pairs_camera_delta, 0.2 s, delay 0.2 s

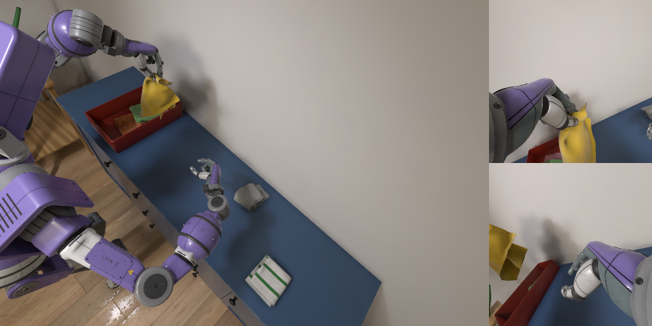R -187 8 941, -82 -34 47, 56 -64 52, 15, tips 15 26 124, 15 68 126, 6 43 74, -10 40 66. L -290 -289 795, 15 57 81, -69 65 -33, 0, tips 15 -37 125, 24 -52 126, 7 -52 126, -10 -43 56. Base. Camera 1000, 16 -53 -83

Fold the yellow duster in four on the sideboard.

R: position x=-1 y=-18 z=-11 rotation rx=-0.6 ry=-2.5 rz=+2.7 grip=+1 thumb thumb_x=+0 thumb_y=+0 thumb_z=+0 index index_x=+0 index_y=+0 index_z=+0 middle middle_x=+0 middle_y=+0 middle_z=+1 ring ring_x=+0 ring_y=+0 ring_z=+0 | L: position x=+1 y=+0 z=+0 rotation rx=-0.8 ry=+2.6 rz=+4.2 thumb thumb_x=+2 thumb_y=-28 thumb_z=-12 index index_x=-3 index_y=+12 index_z=-5 middle middle_x=-2 middle_y=+13 middle_z=-7 ring ring_x=+0 ring_y=+0 ring_z=+0 | base forward=+0 left=+0 turn_left=+0.0
